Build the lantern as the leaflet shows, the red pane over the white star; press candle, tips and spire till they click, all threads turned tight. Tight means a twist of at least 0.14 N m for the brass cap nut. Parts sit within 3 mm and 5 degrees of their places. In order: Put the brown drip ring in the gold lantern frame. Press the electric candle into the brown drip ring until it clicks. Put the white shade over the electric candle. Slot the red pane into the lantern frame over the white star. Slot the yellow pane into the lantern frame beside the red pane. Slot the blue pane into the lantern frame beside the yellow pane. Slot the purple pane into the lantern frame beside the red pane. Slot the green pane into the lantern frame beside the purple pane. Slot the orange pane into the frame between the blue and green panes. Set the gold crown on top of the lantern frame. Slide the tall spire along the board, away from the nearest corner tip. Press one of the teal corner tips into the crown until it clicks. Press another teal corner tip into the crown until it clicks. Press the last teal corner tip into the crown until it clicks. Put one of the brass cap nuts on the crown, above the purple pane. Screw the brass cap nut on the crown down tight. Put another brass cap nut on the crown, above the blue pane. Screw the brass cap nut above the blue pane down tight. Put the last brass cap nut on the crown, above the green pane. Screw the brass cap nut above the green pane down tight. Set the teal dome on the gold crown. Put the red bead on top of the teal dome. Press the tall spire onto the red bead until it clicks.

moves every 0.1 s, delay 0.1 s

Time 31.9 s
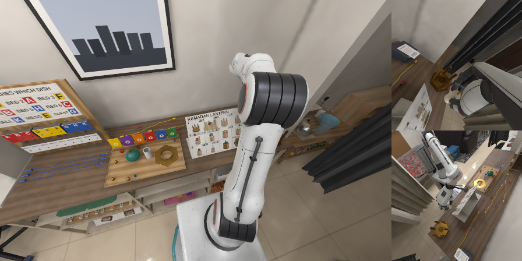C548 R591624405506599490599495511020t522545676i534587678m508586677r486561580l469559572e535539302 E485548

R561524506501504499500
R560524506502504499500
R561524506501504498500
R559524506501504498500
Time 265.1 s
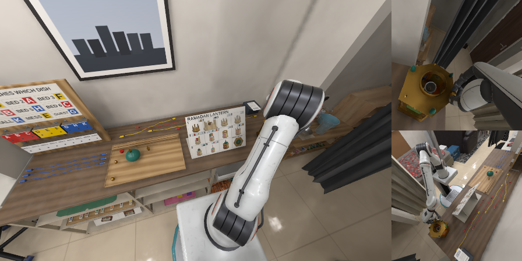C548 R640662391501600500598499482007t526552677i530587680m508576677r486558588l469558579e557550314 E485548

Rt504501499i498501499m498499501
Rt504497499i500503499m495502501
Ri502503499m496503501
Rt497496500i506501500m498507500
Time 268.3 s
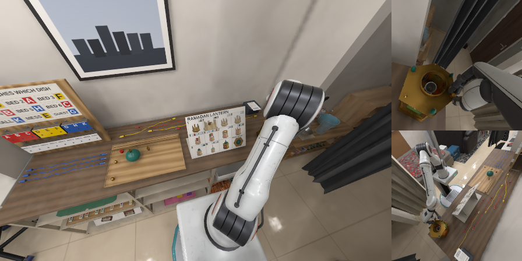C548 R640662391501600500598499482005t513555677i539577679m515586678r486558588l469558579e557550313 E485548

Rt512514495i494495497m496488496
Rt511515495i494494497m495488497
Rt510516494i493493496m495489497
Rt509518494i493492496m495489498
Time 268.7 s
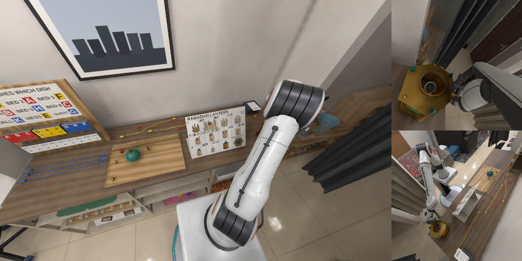C548 R640662390501600500598499482008t520552677i536582679m512582677r486558588l469558579e557550314 E485548

Ri493491496m496490498
Rt505519494i494490496m498491499
Rt504519494i496489496m499492498
Rt504500500i498501500m497499501
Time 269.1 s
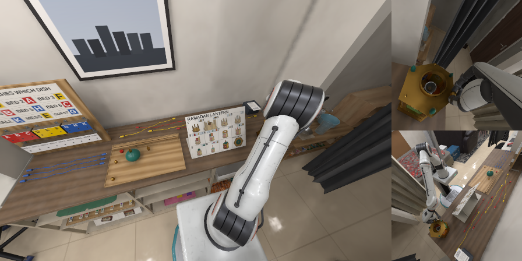C548 R640662391501600500598499482006t528553677i528587679m507574677r486558588l469558579e557550314 E485548

Rt504497500i501504499m495502501
Rt502496499i502503499m496504501
Rt496496499i507500499m499508500
Rt487496500i512494500m505512500
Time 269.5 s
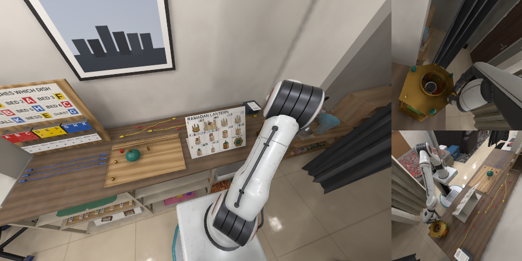C548 R640662391501600500598499482010t532551677i527591678m502573678r486558588l469558579e557550313 E485548

Rt482500500i513489500m510514500
Rt485503500i509488500m510510500
Rt494508499i501491499m507502499
Rt503514498i495491498m503493498
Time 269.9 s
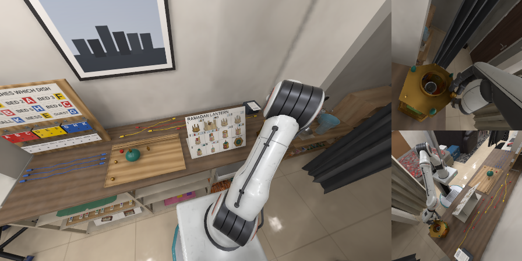C548 R640662391501600500598499482014t514549676i542581679m511589677r486558588l469558579e557550313 E485548

Rt507517497i493491498m500489498
Rt510513498i495494499m498488497
Rt511513497i495495498
Rt511513496i495495497m496489496
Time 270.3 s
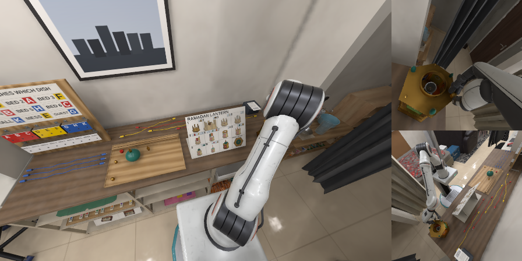C548 R640662391501600500598499482005t514555677i539577679m515585677r486558588l469558579e557550313 E485548

Rt511515495i494495497m495489497
Rt511516494i493494496m495488497
Rt510517494i492493496m496488498
Rt508518494i493491496m497489498
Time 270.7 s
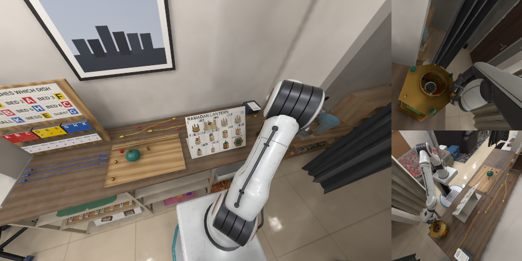C548 R640662391501600500598499482008t521553677i535583679m511581677r486558588l469558579e557550313 E485548

Rt506519494i494490496m498490498
Rt504519494i495489496m499492498
Rt504501499i497500499m498499500
Rt503498499i500503499m495501501
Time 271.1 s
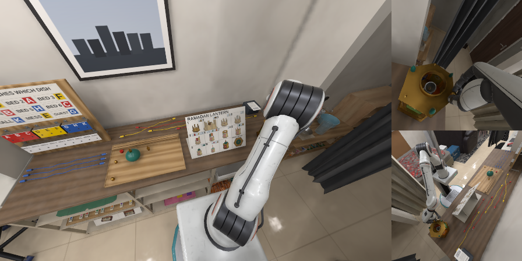C548 R640662391501600500598499482005t529553677i526588679m507572677r486558588l469558579e557550313 E485548

Rt503496500i501503500m495503502
Rt498496500i505501500m497506501
Rt490496500i510497500m502511500
Rt482499500i514491500m508514500
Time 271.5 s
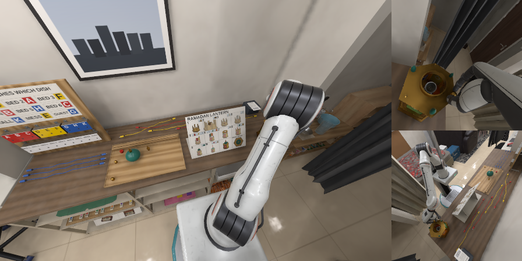C548 R640662391501600500598499482012t532550677i527591679m502575678r486558588l469558579e557550313 E485548

Rt482502500i511488500m511512500
Rt490505500i505490500m509505500
Rt500511498i497491498m504496498
Rt507517497i493490497m501490497
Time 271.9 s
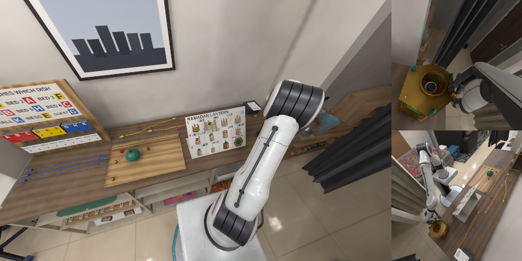C548 R640662391501600500598499482013t512550677i543579679m513589678r486558588l469558579e557550313 E485548

Rt508517496i493491497m499489497
Rt511513497i495495498m498489497
Ri495495498m497489497
Rt512514495i494495497m496488496
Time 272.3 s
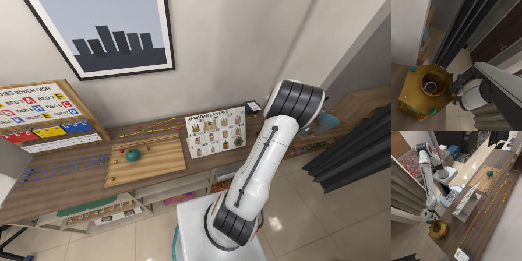C548 R640662391501600500598499482005t514555677i539578679m515585677r486558588l469558579e557550313 E485548

Rt511515495i493494497m495488497
Rt510516494i493493496m495489497
Rt509518494i493492496m496489498
Rt507519494i493490496m497490499
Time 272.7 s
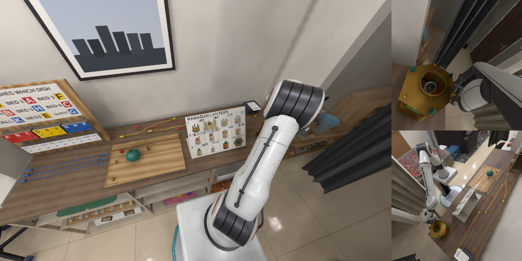C548 R640662391501600500598499482009t522552677i534584680m510579677r486558588l469558579e557550313 E485548

Rt505519494i494489496m498491499
Rm499493499
Rt504499500i499502499m496501501
Rt504496499i501504499m495503501
